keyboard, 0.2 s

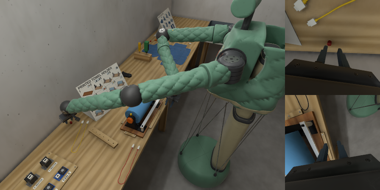R 191 975 982, -17 98 8, 89 18 -42, 29. L -547 1041 885, -28 93 25, -66 1 -75, 32. Base. Camera 1098, 0 67 75, 100 1 0

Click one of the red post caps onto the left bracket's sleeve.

L> f1 s1
